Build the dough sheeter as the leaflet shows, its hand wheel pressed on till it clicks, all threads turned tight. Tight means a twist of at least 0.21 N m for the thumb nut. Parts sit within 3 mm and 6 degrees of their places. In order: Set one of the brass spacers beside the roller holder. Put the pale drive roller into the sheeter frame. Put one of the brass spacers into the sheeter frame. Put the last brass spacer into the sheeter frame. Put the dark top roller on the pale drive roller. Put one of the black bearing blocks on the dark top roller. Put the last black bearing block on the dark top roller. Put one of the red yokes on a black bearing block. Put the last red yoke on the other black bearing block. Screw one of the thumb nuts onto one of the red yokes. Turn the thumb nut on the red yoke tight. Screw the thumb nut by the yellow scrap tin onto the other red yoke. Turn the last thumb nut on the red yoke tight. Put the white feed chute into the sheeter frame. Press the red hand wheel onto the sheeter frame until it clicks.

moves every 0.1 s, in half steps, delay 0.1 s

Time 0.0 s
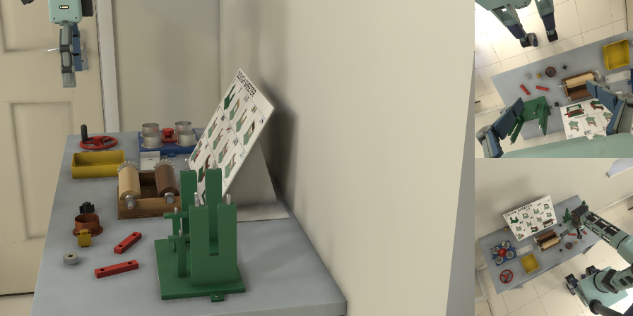C519 R413580601499600500487500599138e333485575

hold
B500501500
B500504500
B501509501
B502514501
B502519501
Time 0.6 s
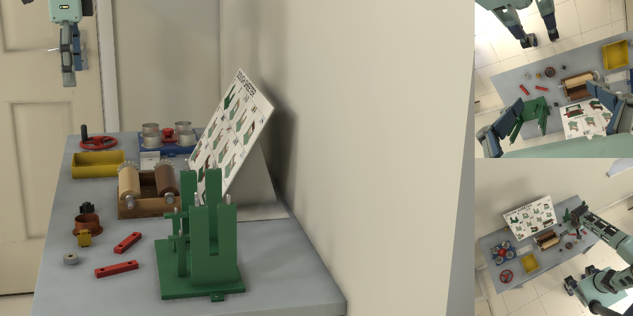C519 R413580604499600500487499599138e333485578

B502522501
B502526501
B502529502
B503532502
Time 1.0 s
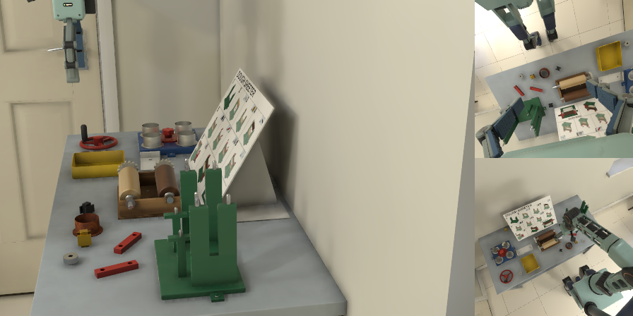C519 R412580615499600500487499599138e333485590

B503534502
B504536502
B503536502
B503538502
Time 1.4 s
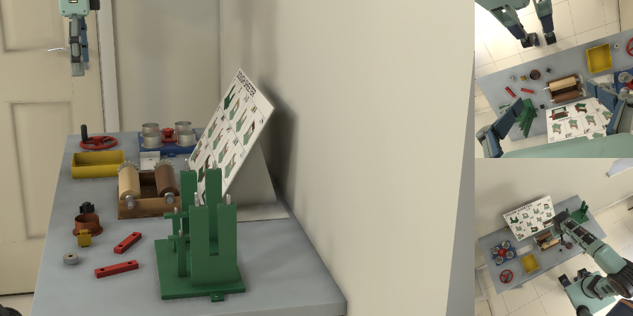C519 R411580630499600500486500599138e332485605

B503537502
B504537502
B504536502
B503535502
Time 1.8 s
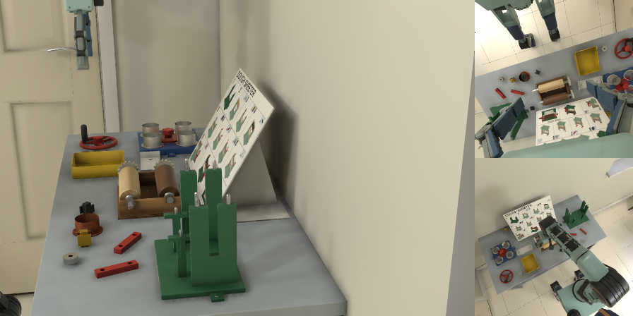C519 R410580647499600500485500599138e331485621

B503532502
B503529502
B502527502
B502523502
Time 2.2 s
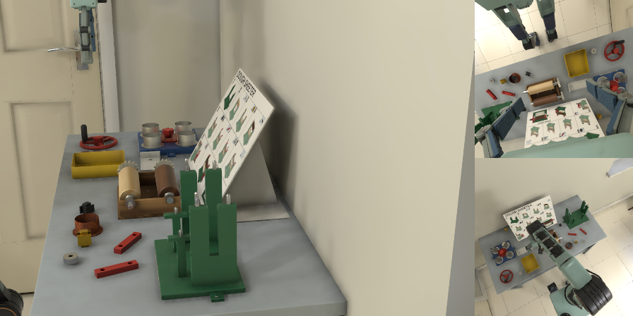C519 R409580661499600500485500599138e330485634

B502519501
B501514501
B501510500
B501505500
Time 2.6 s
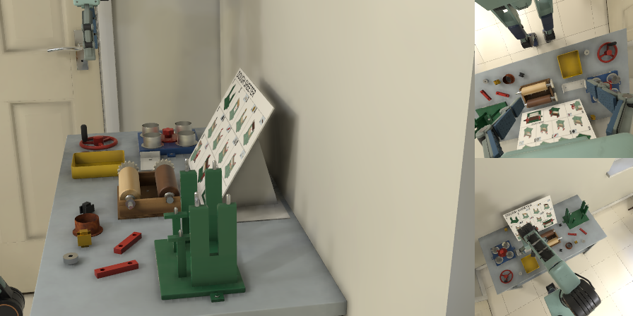C519 R409580670499600500484500599138e330485641

hold
hold
hold
hold
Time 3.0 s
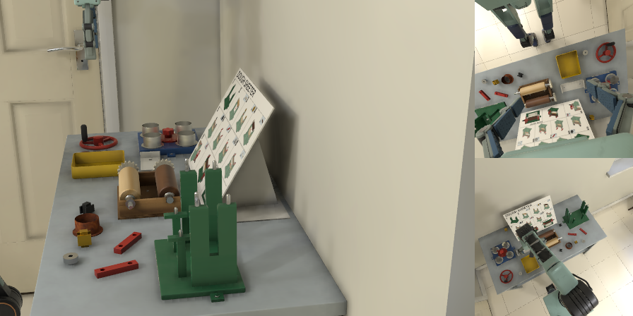C519 R409580670499600500485500599138e330485642

hold
R512508511501500496460
R527518525499502492460
R546532544500504487460
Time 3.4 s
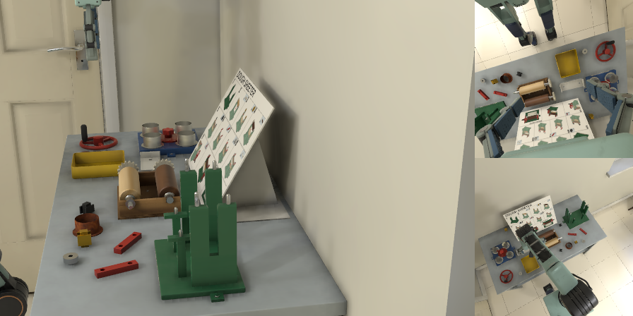C519 R411582673502600500485500599129e332485643

R561544560503504482460
R571550570501504479460
R578552574503504476460
R581552575503504476460
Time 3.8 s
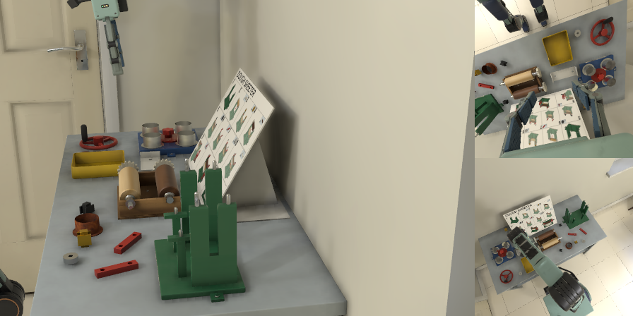C519 R426592687516599501488501599073e342488652

R585552574503506476467
R589550574503506478500
R592548571503504478500
R595546568503504478500
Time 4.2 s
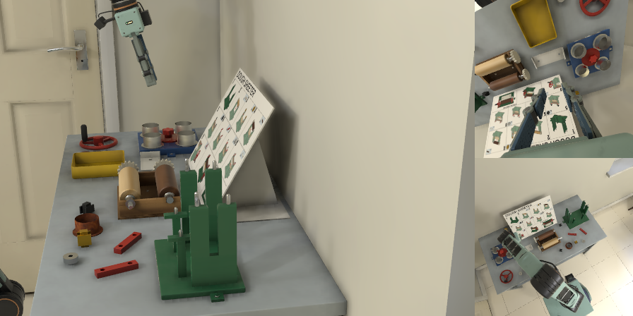C519 R445604703531595501493502600040e355496665

R595542566502504480500
R598540563502504480500
R599538561502502480500
R603538559502502480500
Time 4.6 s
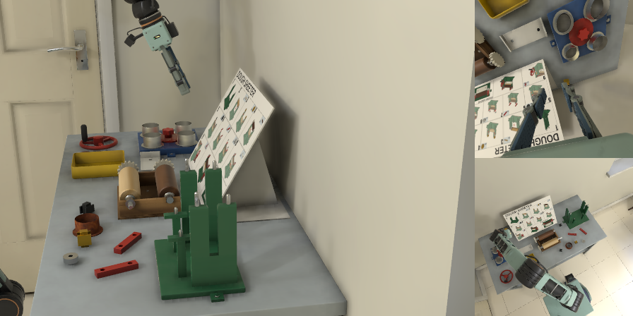C519 R466613717543590501496502600040e367509678

R601538560502504480500
R601546558502504480500
R594552552503502482500
R580564533503502484500
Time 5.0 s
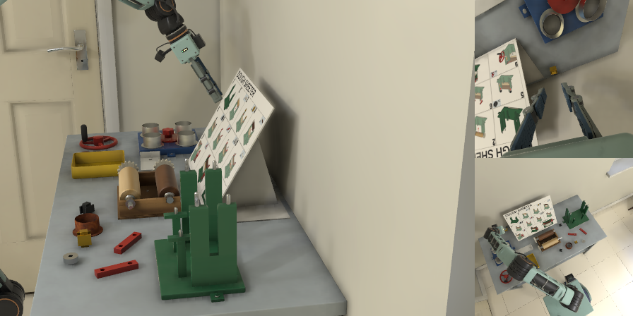C519 R486623729553585500498501600040e378529690

R561572514502502487500
R540578500
R525578488501500496500
R513560483
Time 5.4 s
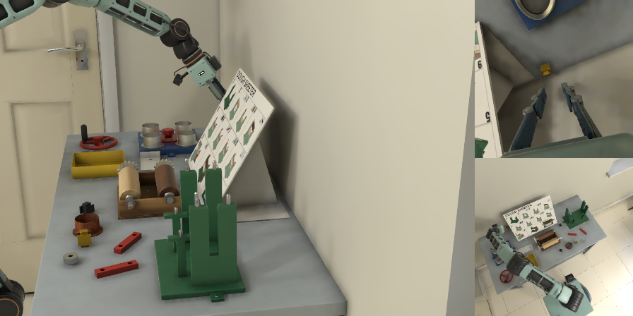C519 R496639730558582500500501600040e385545693

R506538487501500497500
R502518493
hold
hold
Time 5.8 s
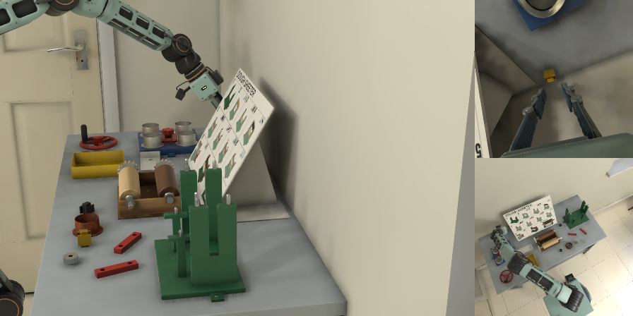C519 R497645728559581500500500600040e385547694

hold
hold
R499516496
R498530494
R499542496
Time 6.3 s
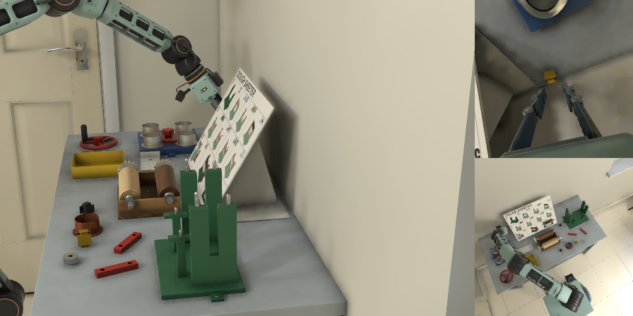C519 R496648727558581500500500600040e386549694

R499542498
R500536500
R500524500500500500460
R500512500
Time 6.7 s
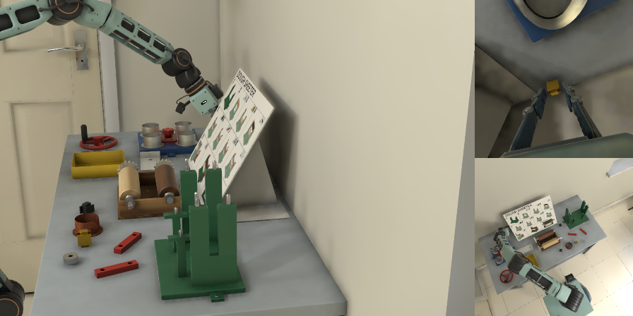C519 R496655727558581500500500600040e387554695

hold
hold
hold
hold
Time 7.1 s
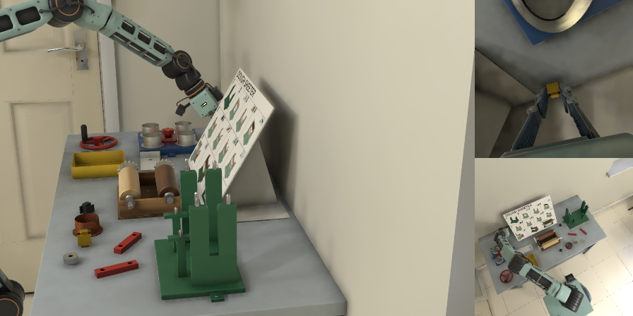C519 R496656727558581500500500600027e387555695

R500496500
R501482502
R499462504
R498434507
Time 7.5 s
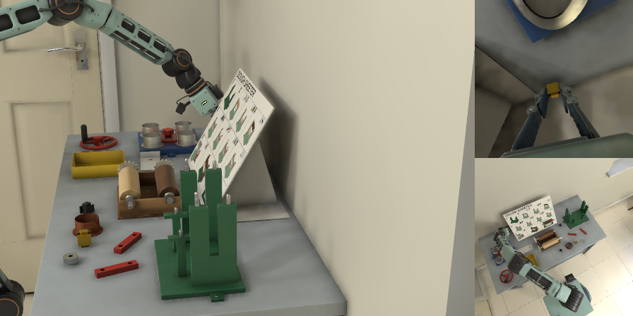C519 R497652728559581500500500600027e386552695

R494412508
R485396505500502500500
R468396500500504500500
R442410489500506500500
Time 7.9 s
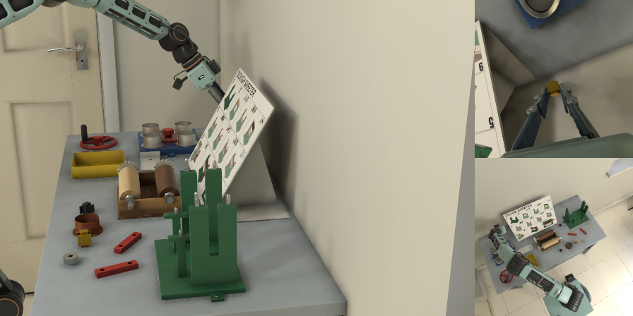C519 R493631729559581500501499600005e381537693

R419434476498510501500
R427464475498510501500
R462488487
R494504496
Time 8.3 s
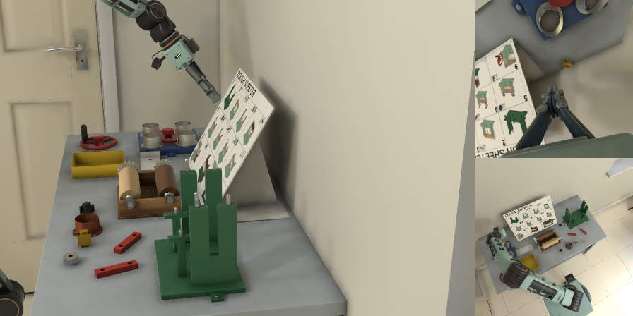C519 R479621725559581497506500600000e368523694

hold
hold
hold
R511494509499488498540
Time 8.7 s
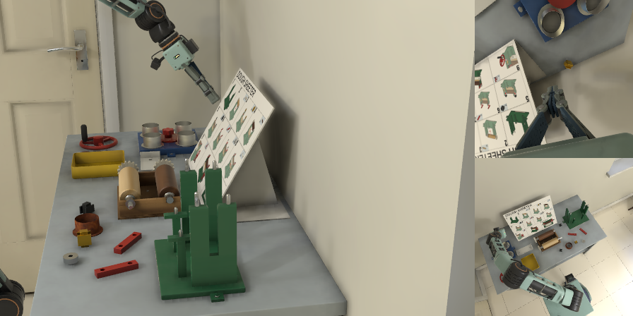C519 R480622724559581496506500600000e369523694

R523490520501476497540
R536492533501462496540
R545506542502452493532
R544540540502450493500
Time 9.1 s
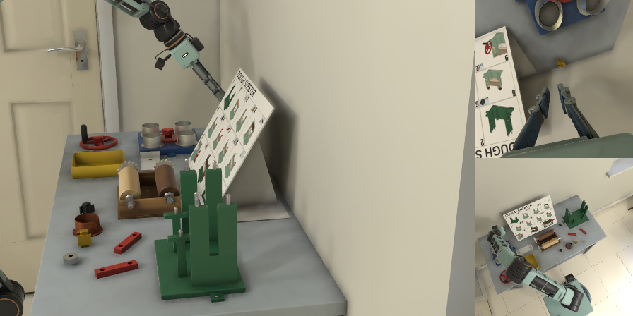C519 R487621731560579512480500598036e376524686

R538570534503458495500
R532584528501466497500
R528576522501474497500
R523564514501484497500
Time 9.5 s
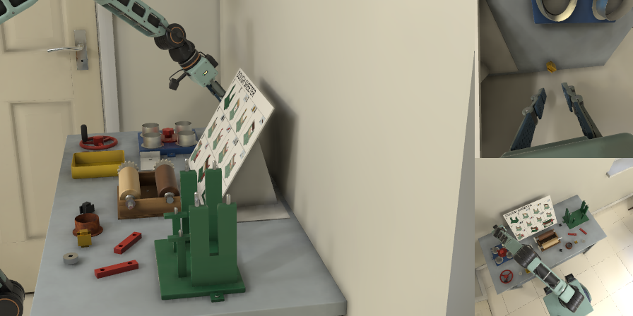C519 R494637737557577528456500590041e391536679

R518552509501492497500
R513538506502496499500
R509528503
R506516500
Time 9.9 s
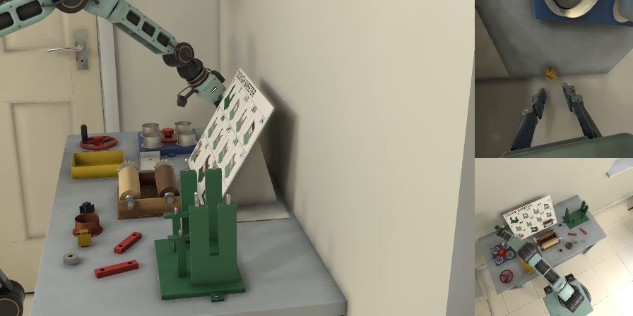C519 R497646739556577531452500588041e395545678

hold
hold
R500502500
hold
hold
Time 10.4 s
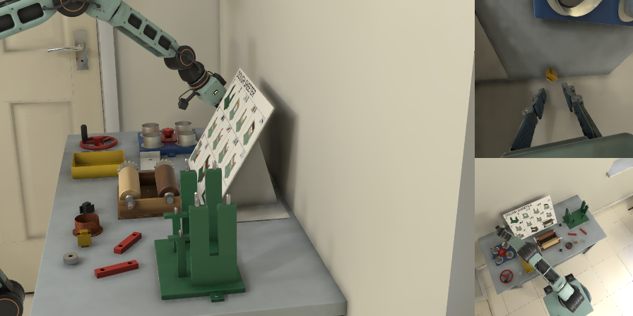C519 R498646739556577531452500588041e396546678

hold
R503514501500498500500
R504530505
R503542503
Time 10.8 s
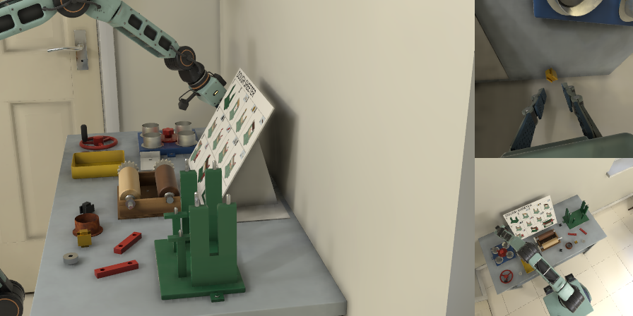C519 R498649739556577531452500587041e397549678

R501544504
R501536502
R500526500500500500460
R500512500
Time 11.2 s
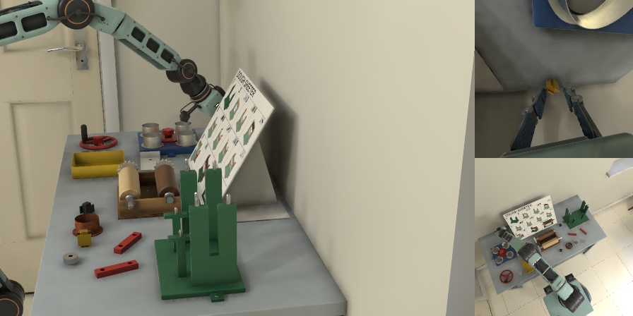C519 R499657740556577531451500587041e398554679

hold
R500500500
hold
hold
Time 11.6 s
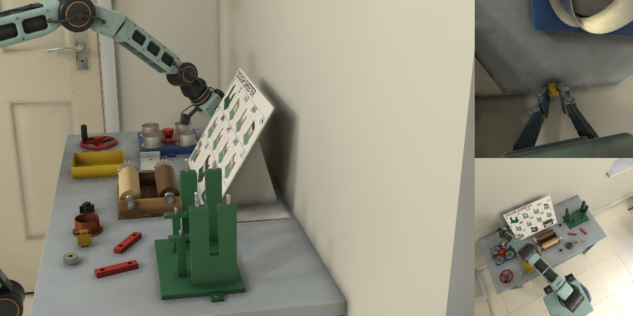C519 R499658740556577531451500587020e398555679

R500498500
R498482501
R494462502
R489432499
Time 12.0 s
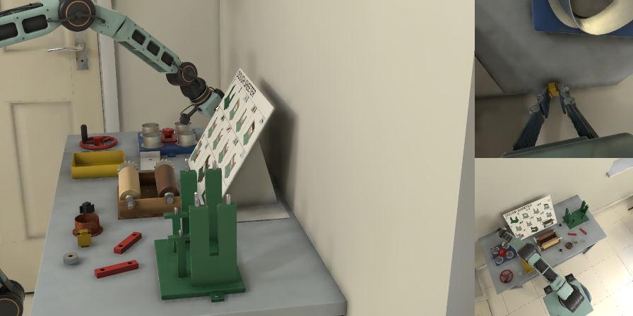C519 R498656740556577531451500587020e397552679

R482410495503504503500
R469398483505508509500
R458398467507514517500
R446410450510520524500
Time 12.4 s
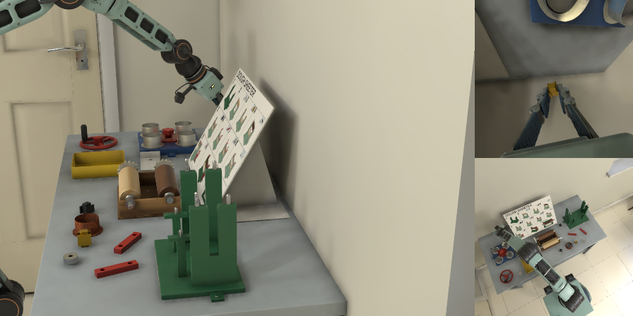C519 R493637737554578531455496589020e391533674

R436428439514526531500
R429442424518532536500
R426450414519534538500
R424460415517534541500
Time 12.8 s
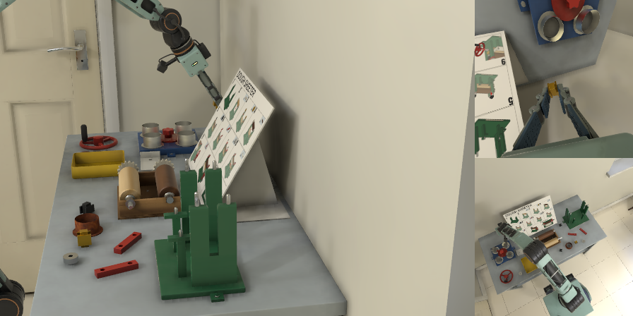C519 R479621723542586530478477595020e384515660

R424464415517534541500
R422468414520534542500
R422472414520534542500
R421482410520536542500
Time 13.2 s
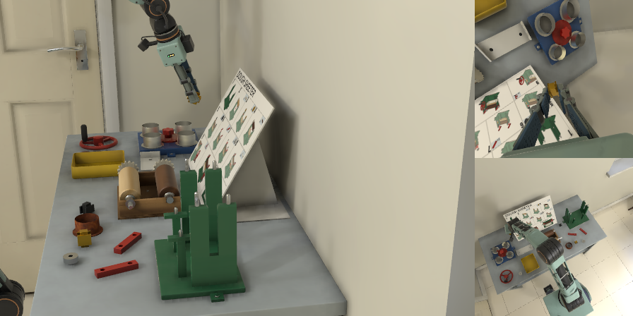C519 R462613704524591534511463592020e377505644

R419492411520536542500
R419502411520536544500
R419510411520536544500
R421522412520536542500e487496439
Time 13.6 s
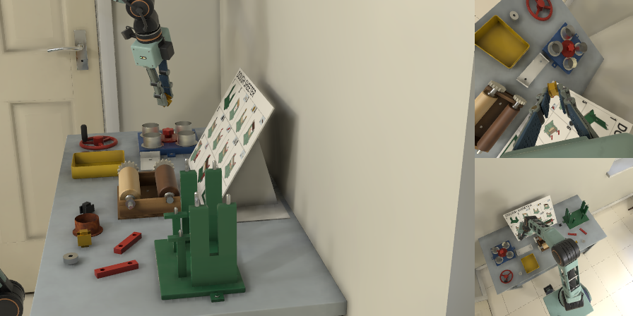C519 R445612685507590543547459578020e370500632

R421530412520536542500
R424540413520536542500
R425546417519534540500
R426548419519532538500
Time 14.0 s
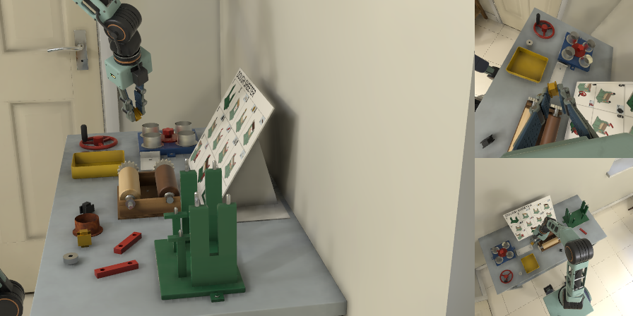C519 R429619666494583556577468555020e369501619

R427548418516532537500
R428552420517532539500
R431556423516530537500
R444564436514526529500
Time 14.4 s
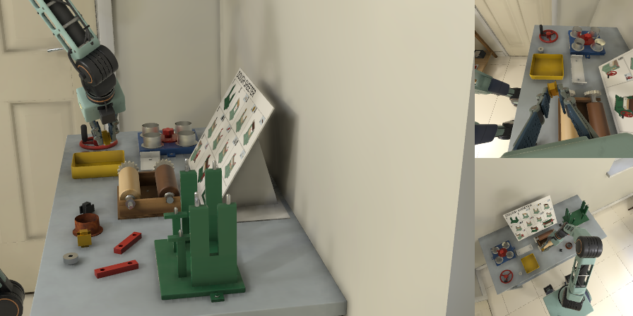C519 R413630649488571569594487531020e373509605

R457574453509520522500
R473580469505512515500
R486576482502506508500
R491560492
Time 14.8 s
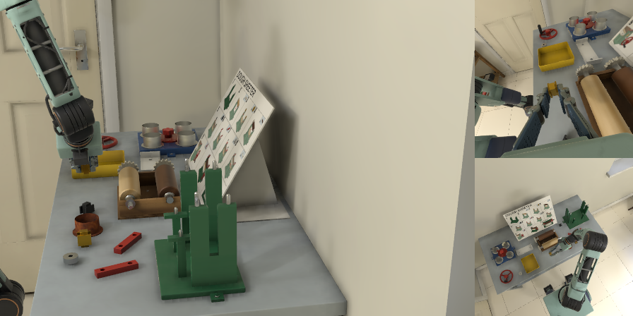C519 R405645640487564576598499518020e379522593

R497538499
R500518500
R500508500
hold
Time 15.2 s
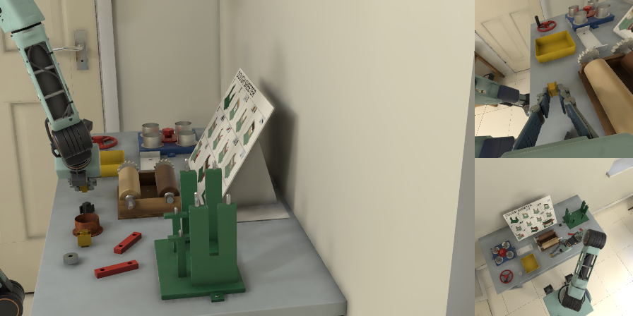C519 R405653639487564576599500517020e381526592

hold
hold
R500510500501500502500
R500520500
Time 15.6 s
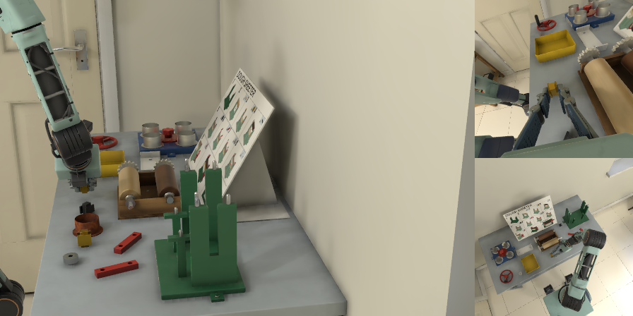C519 R405654639487564576599500517020e382527592

R500522500
R499516498
R499510498
hold
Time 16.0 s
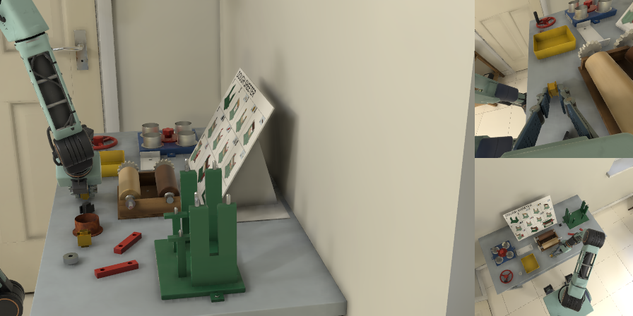C519 R405657639487564576599500517020e383530590

hold
R500502500500500500514
hold
hold
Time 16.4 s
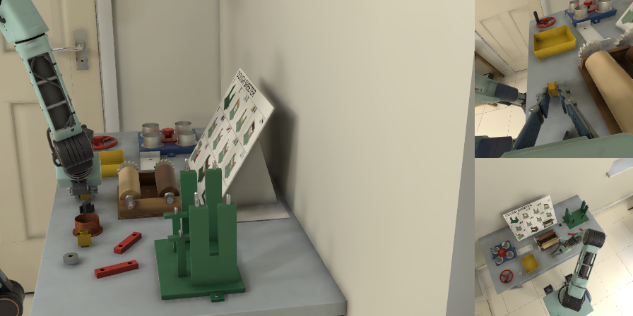C519 R404658639487564576599500517033e384531590

hold
R502490499
R502476499
R500456500
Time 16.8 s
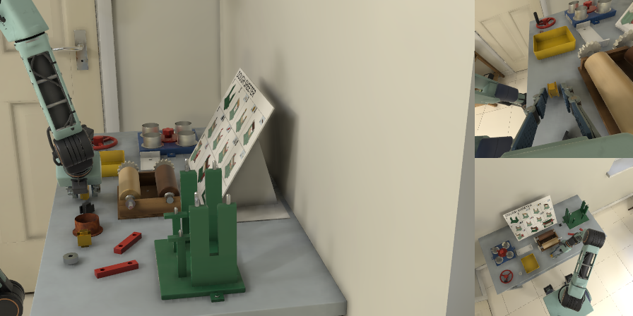C519 R405655639487564576599500517034e383529591

R498434501
R509424501491502497500
R527430500476502491500
R546450498462504485534
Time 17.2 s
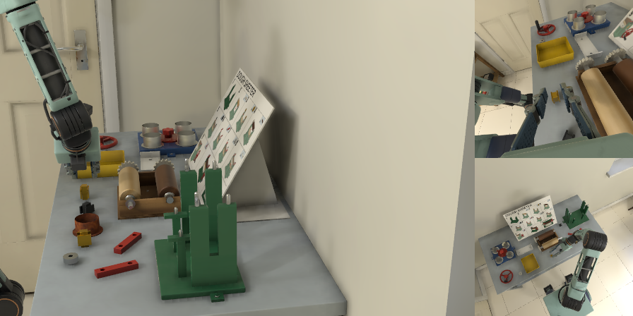C519 R407641639490571570599498516034e375513600

R558472496452506480500
R563486494446506477500
R565488494445506478500
R566488496442506477500
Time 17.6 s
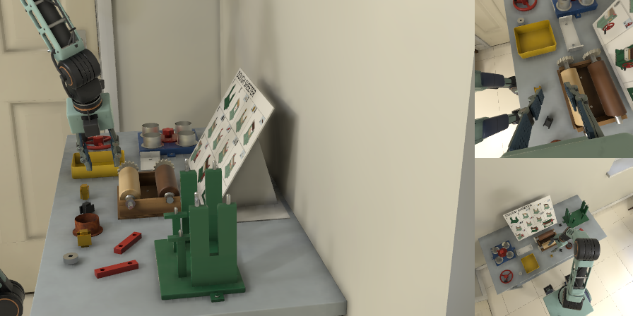C519 R420636638505592538598489514067e367499620

R564488496444506476500e480474595
R556494499453506479500e492488578
R535506499473504488500
R516514499487502494500
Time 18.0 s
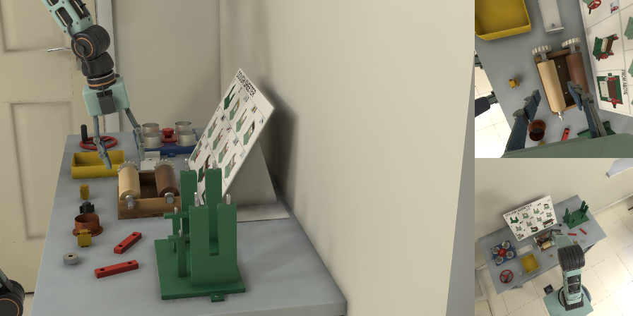C519 R431636637519598506597480516068e365496636

R506510498495500497500
hold
hold
R499502498
hold
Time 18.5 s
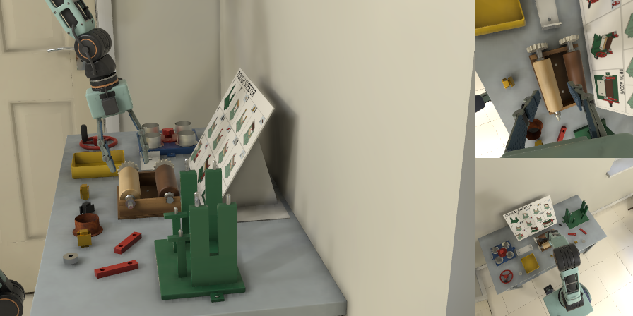C519 R432637637520598504596479516068e366497638

hold
hold
R499512498
R497528497
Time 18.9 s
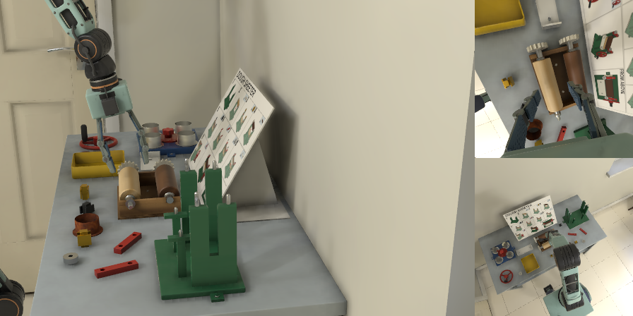C519 R432638637520598504596479516068e367497637

R497542499
R498548501
R498548501
R499544498
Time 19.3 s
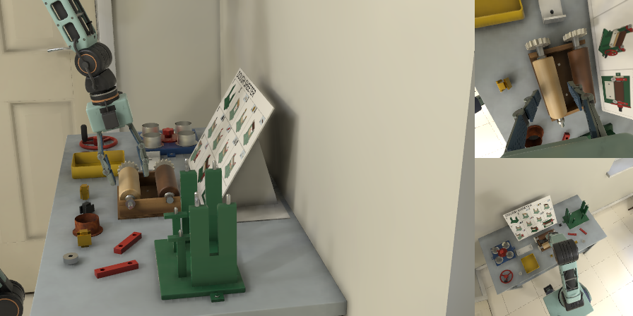C519 R431648637520598504596479516068e374502636

R500532500
R500522500
R500512500
hold
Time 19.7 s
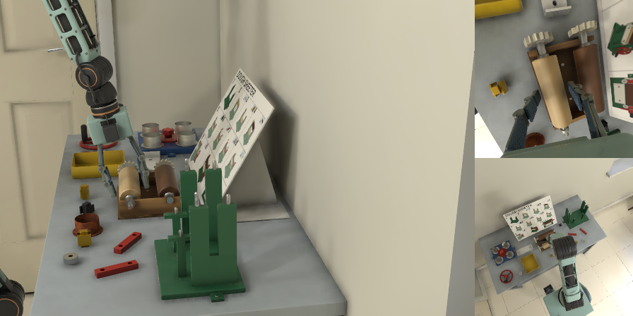C519 R431653637520598504596479516068e378506635

hold
R500500500500500500460
R500500500500500500460
R500500500500500500460
R500500500500500500460
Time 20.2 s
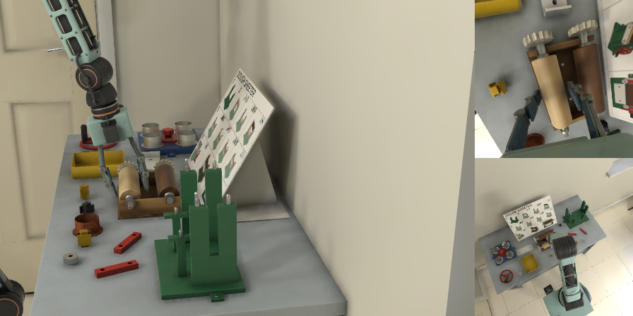C519 R432653637520598504596479516055e378506635

R500500500500500500460
R500500500500500500490
R500498500500500500490
R500486500500500500490
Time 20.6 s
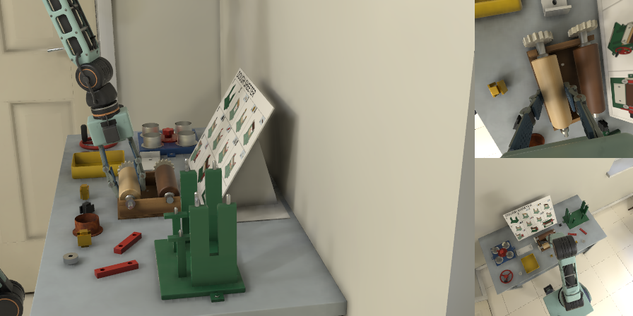C519 R432653637520598504596479516048e378506635

R500470500
R500446500
R498426501
R500420500
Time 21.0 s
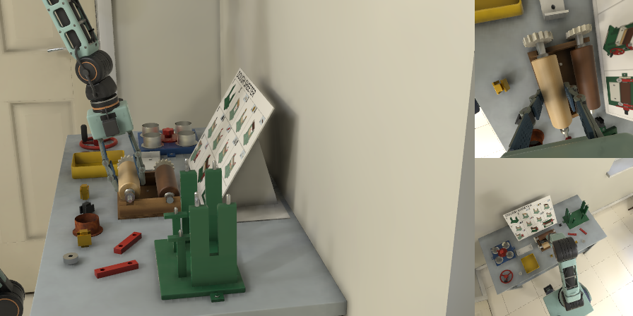C519 R431645637520598504596479516048e371500637

R500428500
R500450500
R500468500
R500482500
